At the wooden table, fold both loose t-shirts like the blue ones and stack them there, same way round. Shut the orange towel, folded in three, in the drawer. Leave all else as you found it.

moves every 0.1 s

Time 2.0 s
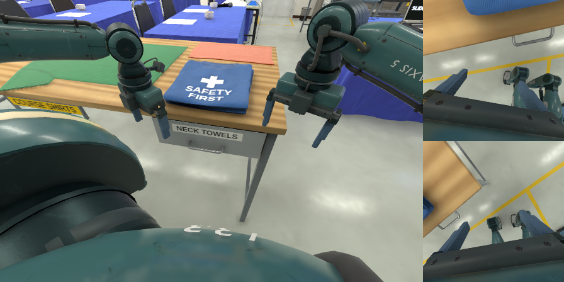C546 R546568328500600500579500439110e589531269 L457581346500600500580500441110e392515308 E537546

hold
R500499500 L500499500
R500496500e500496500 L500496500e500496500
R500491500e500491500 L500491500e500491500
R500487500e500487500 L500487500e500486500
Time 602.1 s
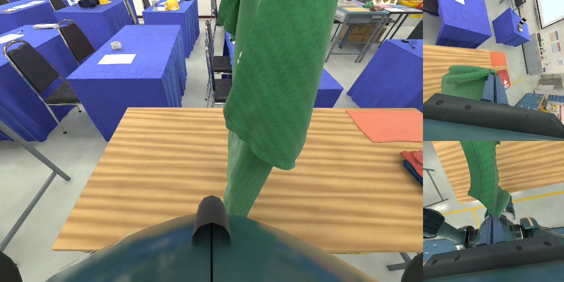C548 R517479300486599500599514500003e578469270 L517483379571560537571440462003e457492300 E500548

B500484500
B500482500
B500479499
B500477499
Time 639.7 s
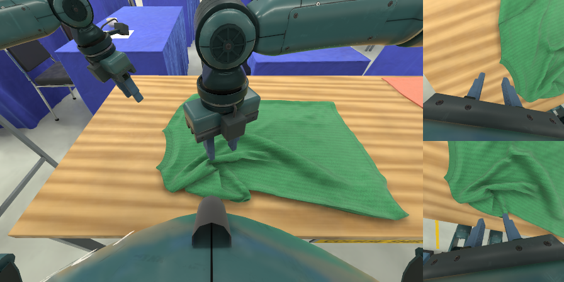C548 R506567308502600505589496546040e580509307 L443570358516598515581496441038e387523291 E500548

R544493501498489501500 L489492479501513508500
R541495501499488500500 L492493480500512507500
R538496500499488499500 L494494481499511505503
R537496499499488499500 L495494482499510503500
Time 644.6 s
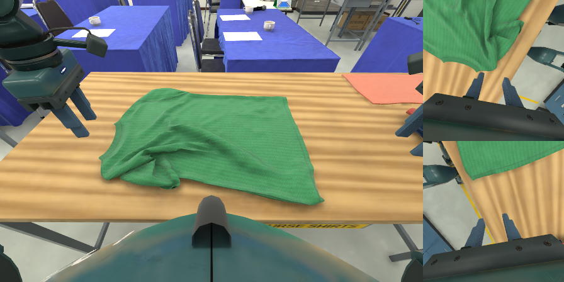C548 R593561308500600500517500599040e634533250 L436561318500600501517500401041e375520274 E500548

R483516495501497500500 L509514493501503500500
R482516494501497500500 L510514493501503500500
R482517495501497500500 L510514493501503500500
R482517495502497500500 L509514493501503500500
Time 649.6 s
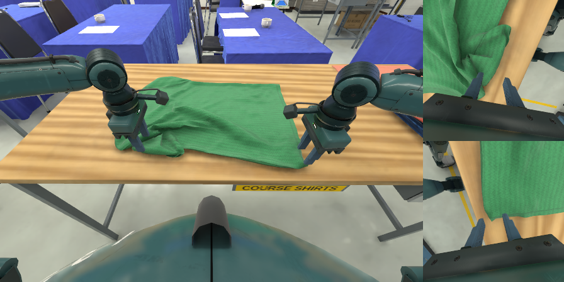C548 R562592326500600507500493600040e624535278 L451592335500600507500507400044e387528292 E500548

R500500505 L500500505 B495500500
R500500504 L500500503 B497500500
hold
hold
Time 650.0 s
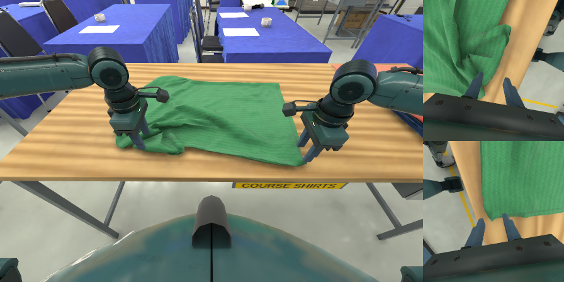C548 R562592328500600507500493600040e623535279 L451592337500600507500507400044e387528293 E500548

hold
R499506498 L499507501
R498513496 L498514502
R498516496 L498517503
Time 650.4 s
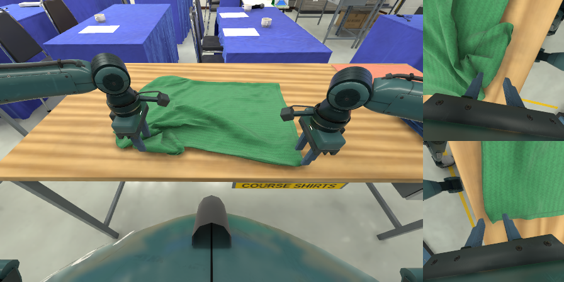C548 R562595327500600507500493600040e623536279 L450595337500600507500507400044e387529293 E500548

R499515496 L498517503
R498515496 L497517503
R498514495 L498516502
R499508497 L499509501
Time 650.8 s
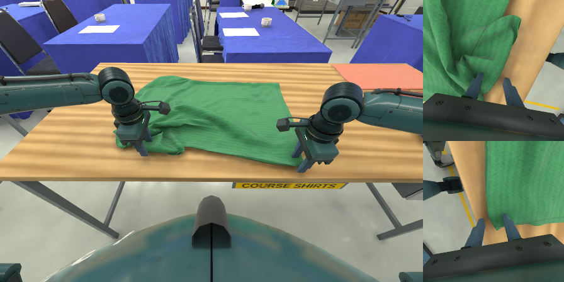C548 R561602325500600507500493600040e623538279 L449603338499600507500507400044e388532293 E500548

hold
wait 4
L500501501
L500502501
L500503500
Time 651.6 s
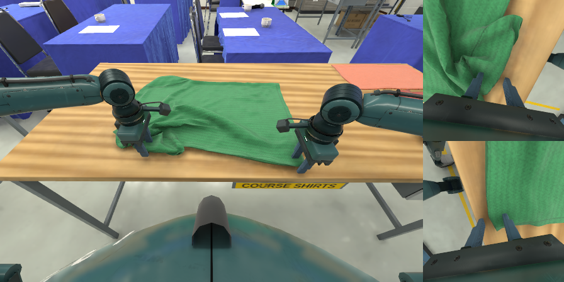C548 R561602325500600507500493600040e623538279 L449603338500600507500507400044e388533294 E500548

L500503500
L500503500
L500503500500500500494
R500501500 L500502501
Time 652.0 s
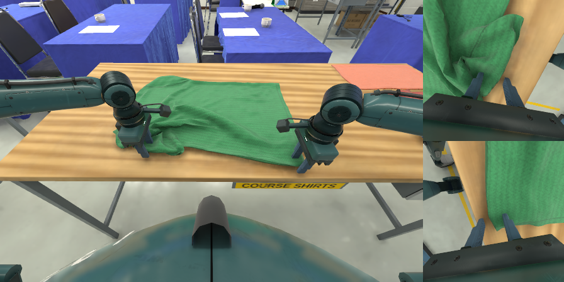C548 R561602325500600507500493600040e623538279 L449604338500600507500507400040e388534294 E500548

L499500502499500500492
L500500502
L500501502500500500493
L500502503
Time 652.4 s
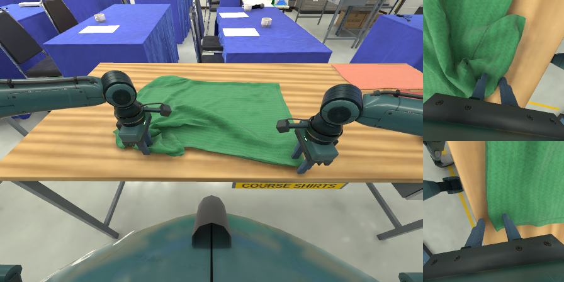C548 R561602325500600507500493600040e623539279 L449605339500600507500507400025e388534294 E500548

L500502503500500500494
L500502503
L500502502500500500493
L500502502
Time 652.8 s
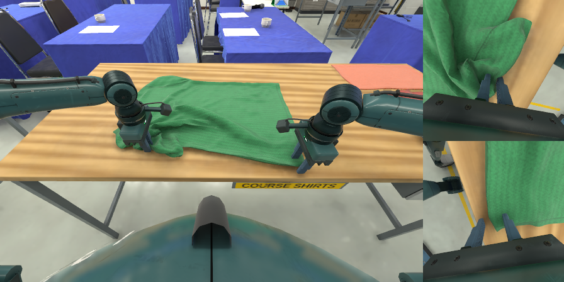C548 R561602325500600507500493600040e623539279 L449605341500600507500507400012e389534295 E500548

L500503502500500500496
L500502502
L500503502
L500503502499500500495
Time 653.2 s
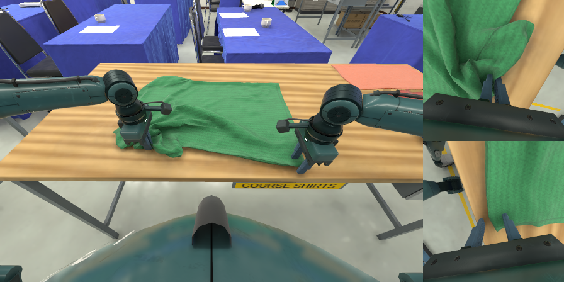C548 R561602325500600507500493600040e623539279 L449605342500600507500507400007e389534295 E500548

L500502502
hold
hold
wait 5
R500501500
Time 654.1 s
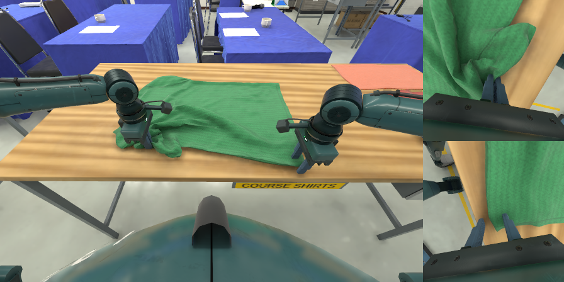C548 R561602325500600507500493600040e623539279 L449605342500600507500507400004e389534295 E500548

R500502501
R500503501
R500503500
R500503500
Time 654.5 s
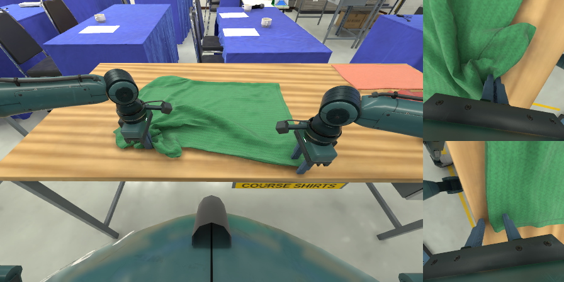C548 R561603325500600507500493600040e623539279 L449605342500600507500507400004e389534295 E500548

R500502501500500500495
R500502502
R499502502500500500494
R500502502
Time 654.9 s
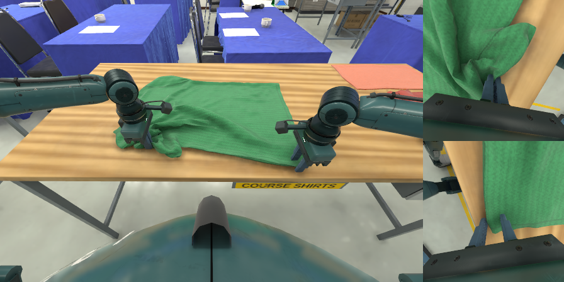C548 R561604326500600507500493600029e623539280 L449605342500600507500507400004e389534295 E500548

R500502502500500500494
R500502503
R500503502499500500494
R500503502
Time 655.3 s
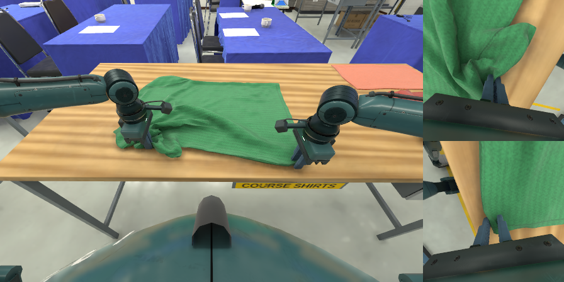C548 R561603327500600507500493600018e623539280 L449605342500600507500507400004e389534296 E500548

R500502502499500500494
L500503501500500500500
R500503502500500500496
R500503503
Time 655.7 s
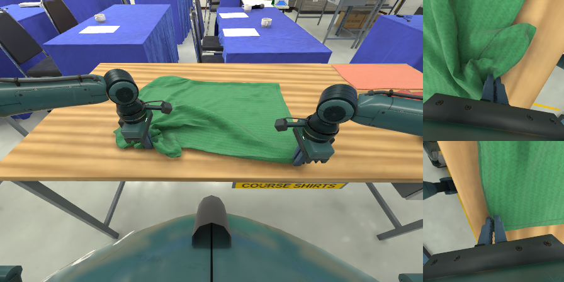C548 R561603328500600508500492600006e622539281 L449605342500600507500507400004e389534296 E500548

R500503502499500500495
R500502502
R500503502
hold
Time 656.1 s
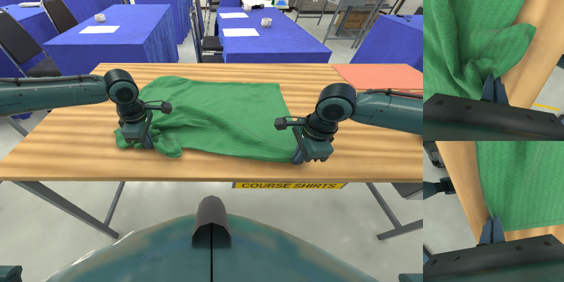C548 R561603329500600507500493600003e622539281 L449605342500600507500507400004e389534296 E500548

R500502500
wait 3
R500498500 L499495497
R500494499 L499488493
R500492498 L500486491
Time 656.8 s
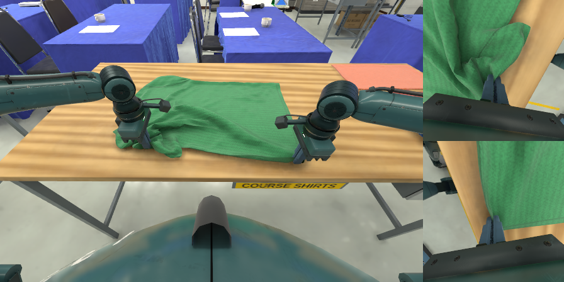C548 R561602328500600507500493600003e622539281 L449602340500600507500507400004e388533294 E500548

R500493498 L501488490
R500496499501500500500 L500493490502500500500
R500498499502500500500 L500496489503500500500
R500498498502500500500 L499498488503500500500
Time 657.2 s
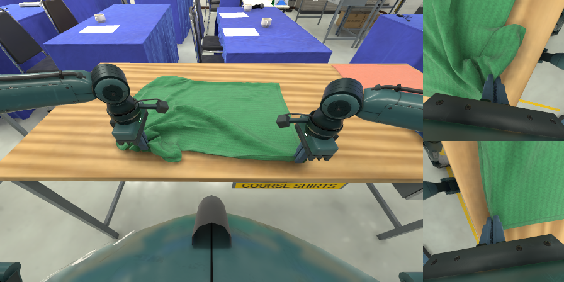C548 R561600328500600509500491600003e623538280 L449599336500600510500510400004e386532292 E500548

R500498498502500500500 L499498488503500500500
R501499499502500500500 L499499487504500500500
R501499499502500500500 L499499486504500500500
R501499498 L499499486503500500500
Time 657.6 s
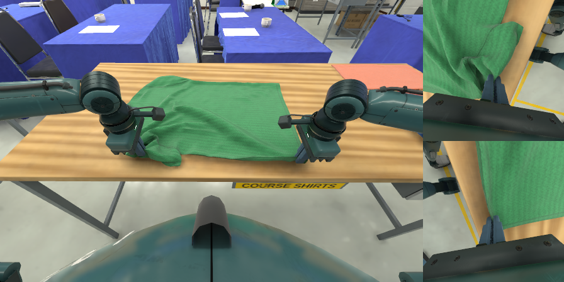C548 R561599327500599511500489599003e624538278 L449598330500599515500515401004e383532288 E500548

R501500498502500500500 L498499485503500500500
R502500498502500500500 L498499484503500500500
R502500498502500500500 L498499484504500500500
R502500499502500500500 L498500483504500501500
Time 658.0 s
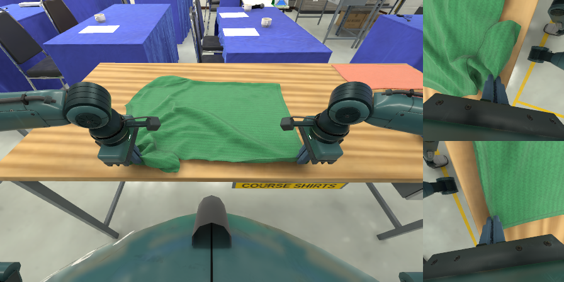C548 R562599326500599514500486599003e625538276 L448597323500598521500521402004e379532284 E500548

R502500499502500500500 L498500481503500501500e495498492
R502500498502500500500 L498500481503500500500
R502500498502500500500 L499500482504501500500
L499501488
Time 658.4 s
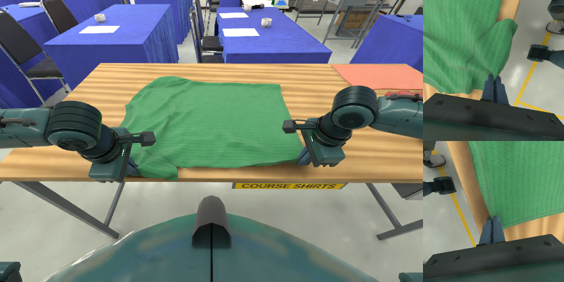C548 R563599326500599517500483599003e626538274 L448598315500597526500526403004e376533279 E500548

hold
hold
hold
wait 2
R502500499 L498500496497500499500
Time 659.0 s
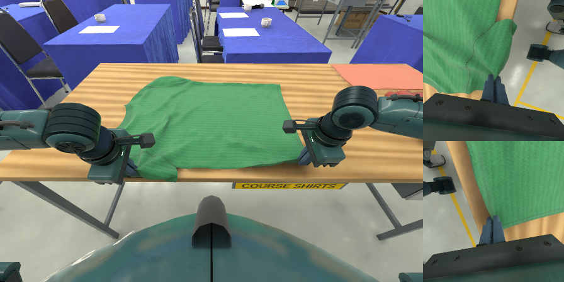C548 R563599326500599517500483599003e626538274 L447598315500597526500526403004e376533279 E500548

R505500498 L496500493495500499500
R506500498 L495500492494500500500
R506500498 L495501492493500500500
R506500498 L495501492493500500500
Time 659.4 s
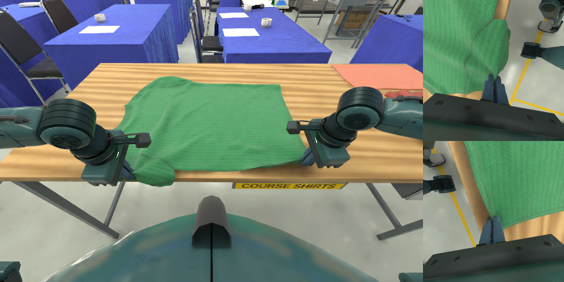C548 R565599325500598517500483598003e627538272 L445598311501599517500517401004e375533277 E500548

R506500498 L495501492493500500500
R507501498500501500500 L495501493493500500500
R506501498 L496501493493500500500
R503500498 L498500495
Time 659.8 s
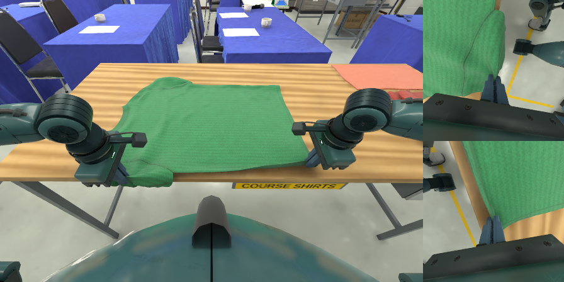C548 R568600324500599517500483599003e628538269 L444599308501600508500508400004e374533275 E500548

L499500498
hold
hold
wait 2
R500496501499500500500 L500493502498500500500
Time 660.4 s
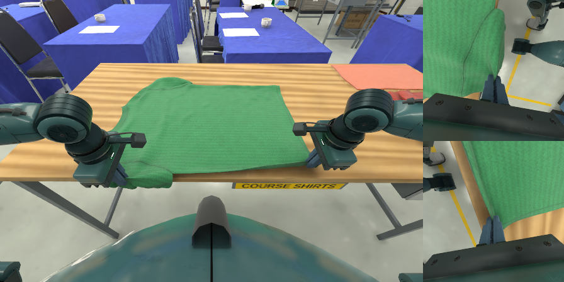C548 R568600324500599517500483599003e628538269 L443599308501600506500506400004e374533275 E500548

R500492502497500500500 L500485503496500500500
R500490503496500500500 L500482504496500500500
R500490503495500500500 L500483505496500500500
R500491503496500500500 L500485505496500501500
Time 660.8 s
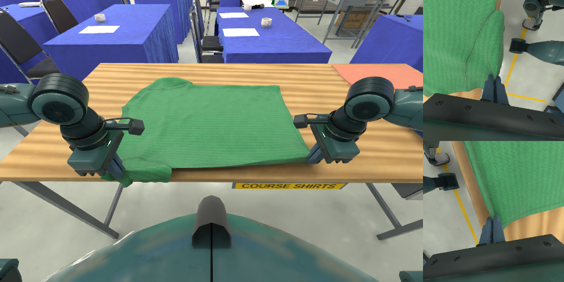C548 R568596325500599513500487599003e627537271 L443593309501600501500501400004e375531277 E500548

R500492503496500500500 L500485506496500501500
R500492504496500500500 L501486507497500500500e504491505
R500492504496499500500 L500487507496500500500
R500492504496500500500 L500487509496500500500
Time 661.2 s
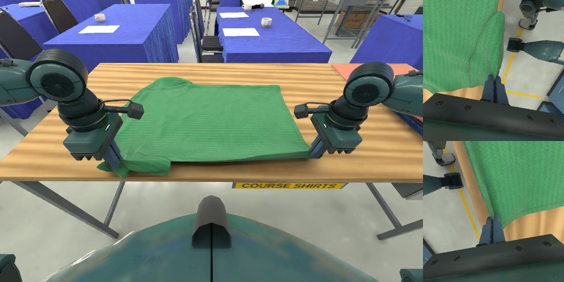C548 R568592326500600506500494600003e626536274 L443585312500600495501495400004e377527279 E500548

R500493505496500500500 L500487510497500500500
R500494506496500500500 L500489511497500500500
R500494507496500500500 L500489512497500500500
R500494507496500500500 L500489514497500500500
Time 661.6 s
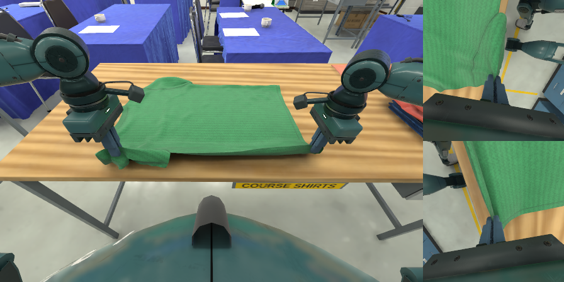C548 R568589329500600500500500600003e624535278 L443580317500599490501490401004e379525283 E500548

R500494507496500500500 L500490514497500500500
R500495508497500500500 L500491514497500500500
R500496508497500500500 L500492514497500500500
R500496508497500500500 L500494515497500500500
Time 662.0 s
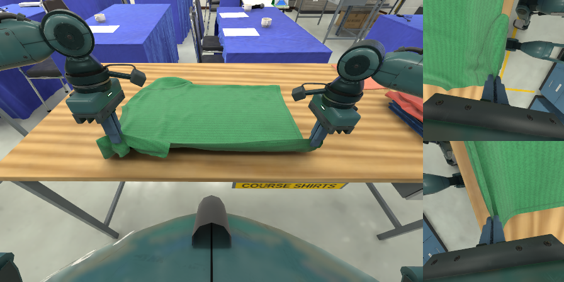C548 R568586332499600494500506600003e622534281 L443576324500599485501485401004e383524287 E500548

R500497508496500499500 L500495515497500500500
R500497508496500499500e494494508 L500496515498500500500
R500498508497500500500e494495508 L500496515498500500500e509494508
R500497508497500500500 L500495515497500500500e509495509
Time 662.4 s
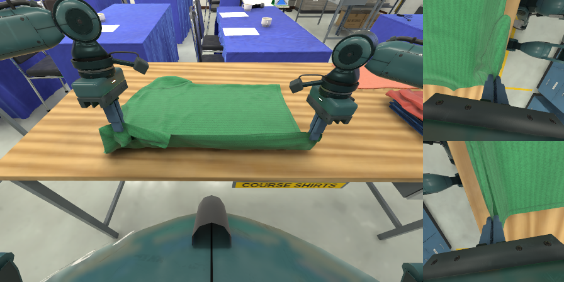C548 R568584336500599489500511599003e619532285 L443573330500598481501481402004e387522291 E500548

R501498508497500500500 L500496516497500500500e510497510
R500499508497500500500 L500499516497500500500
R500499508496500500500 L500497516498500500500
R500499508496500500500 L500497517498500500500
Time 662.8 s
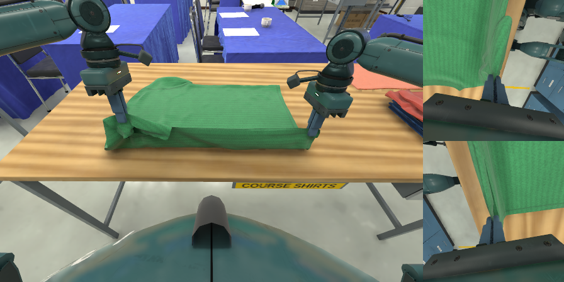C548 R568584339500599484500516599003e616532289 L443573337500597477501477403004e391522295 E500548

R500499508497500500500 L500499516497500500500
R500499506 L500500510
hold
hold
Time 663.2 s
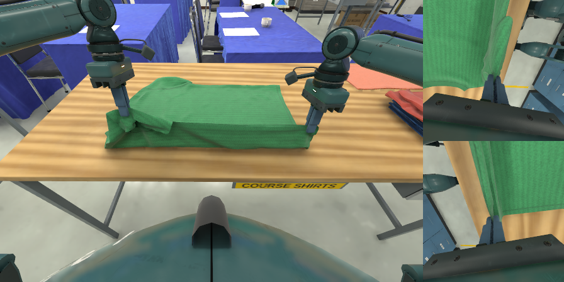C548 R568584342500598481500519598003e614532291 L443572342500597474501474403004e394522298 E500548

hold
hold
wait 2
R501500499 L500500499
R500500497 L500500497 B502500500
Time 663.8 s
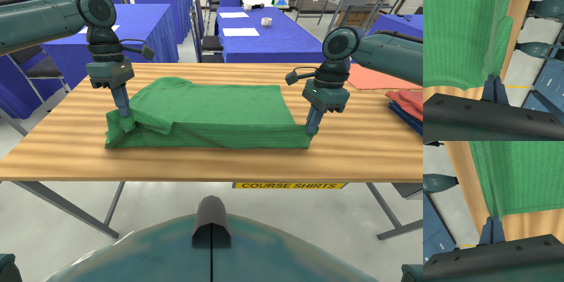C548 R568584341500598481500519598003e614532291 L443572342500597475501475403004e394522298 E500548

R500500495 L500500495 B505500500
R500501494 L500500494 B507500500
R500501492 L500500492 B508500500
R500500490 L500500490 B510500500
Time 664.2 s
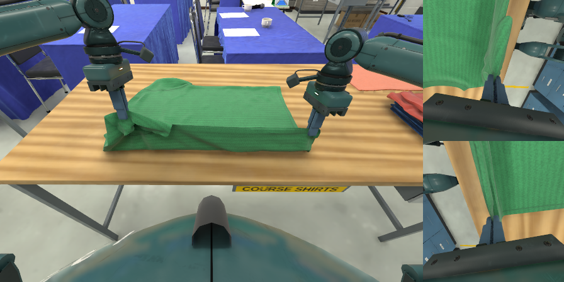C548 R568584338500598482500518598003e615533289 L443572338500597475501475403004e393522296 E500548

R500499488 L500500489 B511500500
R500500488 L500500488 B512500500
R500500486499500500500 L500500486 B514500500
R500500485 L500500485 B515500500
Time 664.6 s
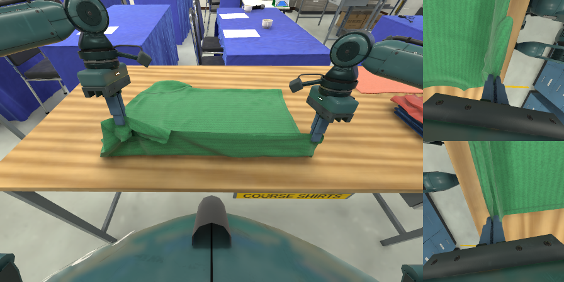C548 R568584332500598481500519598003e618533286 L443572333500597475501475403004e390522293 E500548

R500500485 L499501485e493496492 B515500500
R500500484 L500500484e493497492 B515500500
R500500484 L500499484 B516500500
R500500485 L500500484 B516500500
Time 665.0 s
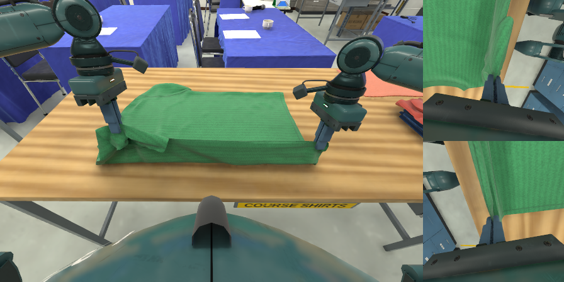C548 R568584326500598481500519598003e621533281 L443572326500597475501475403004e386522289 E500548

R500500485 L500500485 B516500500
R500500484 L500500485 B515500500
R500500485 L499500486 B514500500
R500500487 L499500486 B514500500
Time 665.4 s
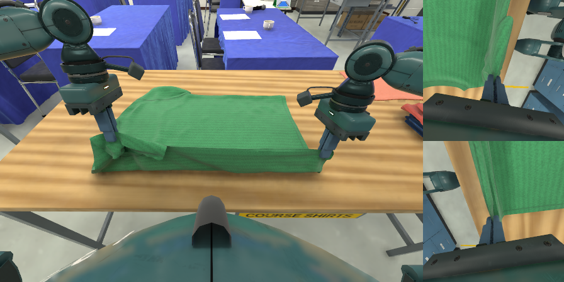C548 R568584319500598481500519598003e624534278 L443572319500597475501475403004e383522286 E500548

R500499488 L500500487 B513500500
R500500489 L500500490 B511500500
R500500490 L500500491 B509500500
R500500492 L500500492 B508500500
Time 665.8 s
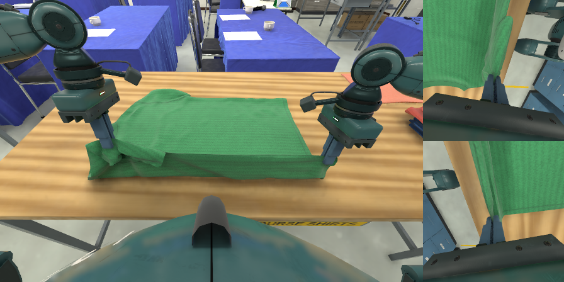C548 R568584314500598481500519598003e625534275 L443572315500597475501475403004e382523285 E500548

R500500494 L500500494 B506500500
R500500496 L500500496 B504500500
R500500497 L500499497 B503500500
hold
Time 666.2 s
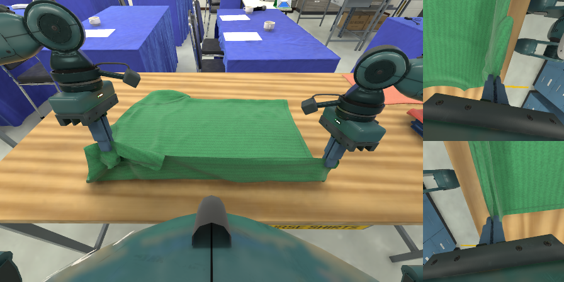C548 R568584313500598481500519598003e626534274 L443572313500597475501475403004e381523284 E500548

hold
hold
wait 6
L500500501
R500500503499500500500 L500500506499500500500
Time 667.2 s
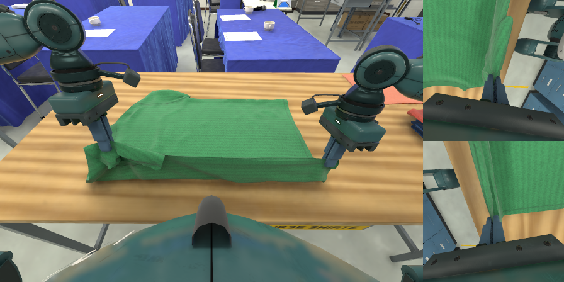C548 R568584313500598481500519598003e626534274 L443572313500597475501475403004e381523284 E500548

R500501506497500500500 L500501512498500500500
R500501508496500500500 L500502515497500500500
R500501508497500500500 L500502515497500500500
R500502507498500500500 L500502515498501500500
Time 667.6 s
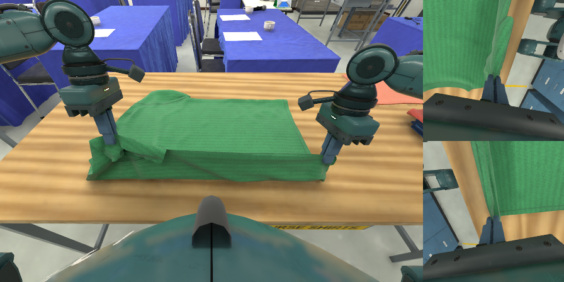C548 R568584316500597476500524597003e624534278 L443573319500596471501471404004e384523288 E500548

R501502507497500500500 L500503514498501500500
R500502507497500500500 L500504514498500500500
R500502507497500499500 L500504514498500500500
R500502507497500499500 L500504513497500500500
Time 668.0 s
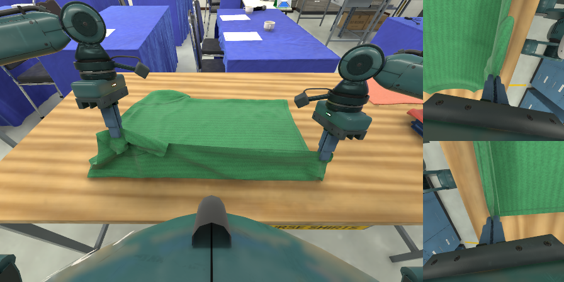C548 R568585319500596473500527596003e622535281 L443574325500595468500468405004e387524292 E500548

R500502507497500500500 L500505513497500500500
R500503507497500500500 L500505513498500500500
R500503506497500500500 L500505512498500500500
R500503506497500500500 L500506513498500500500
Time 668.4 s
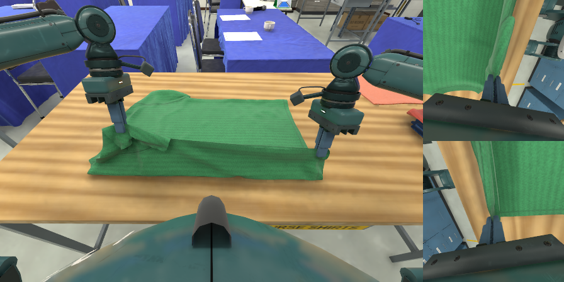C548 R568586322500595468500532595003e620535284 L443577331500593464500464407004e391526296 E500548

R500504506497500500500 L500507513497500500500e510501509
R501505507497500500500 L500508513497500500500e510500508
R501505507497500500500 L501509512498500500500
R500505506497500500500 L501510512498500500500
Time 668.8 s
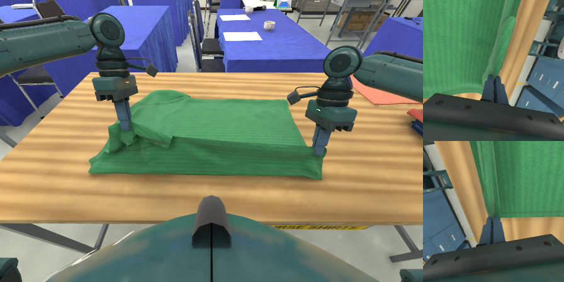C548 R568588325500593463500537593003e617536287 L443580337500592460500460408004e395526300 E500548

R500505505497500500500 L500510511498500500500
R500506505497500500500 L500510510497500500500
R500506505497500500500 L500511509497500500500
R500506504497500500500 L500511508498500500500
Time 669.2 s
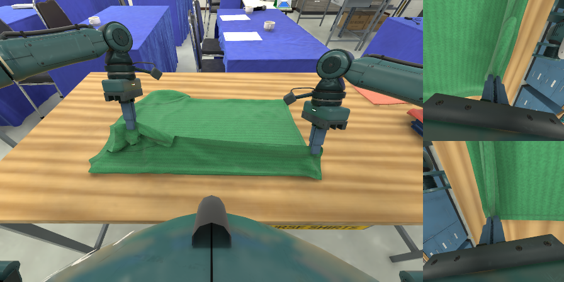C548 R568591327500591459500541591003e615537290 L443585341500590457500457410004e400529303 E500548

R500505503496500500500 L500511507498500500500
R500506503496500500500 L500511506497500500500
R500507503497500500500 L500512506497500500500
R500507503497500499500 L500513506497500500500
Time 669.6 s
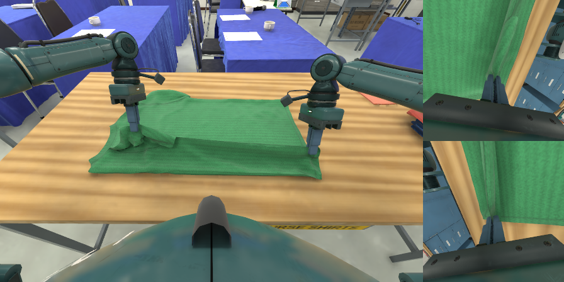C548 R568594329500589454500546589003e613539292 L443590344500588453500453412004e404532306 E500548

R500507503497500499500 L500514505497500500500
R500507502496500500500 L500515504497500500500
R500508501496500500500 L500514504497500500500
R500508501497500500500 L500514503497500500500
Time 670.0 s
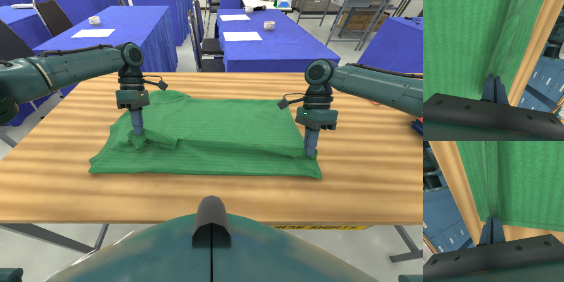C548 R568597330500586449500551586003e610541295 L443596346500586449500449414004e408536308 E500548

R500508502497500500500 L500514503498500500500
L500509501
L500503500
L500500500
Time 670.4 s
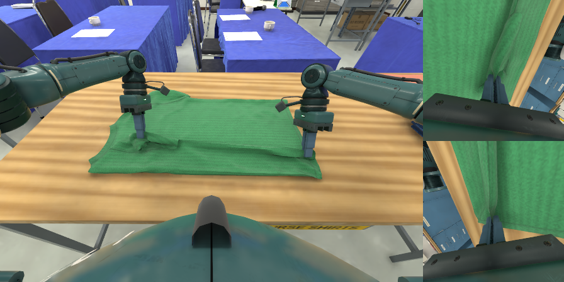C548 R568599330500585447500553585003e609542296 L443600346500585448500448415004e410539309 E500548

L500500500499500500500
hold
hold
R500500501500500500510 L500500501500500500510
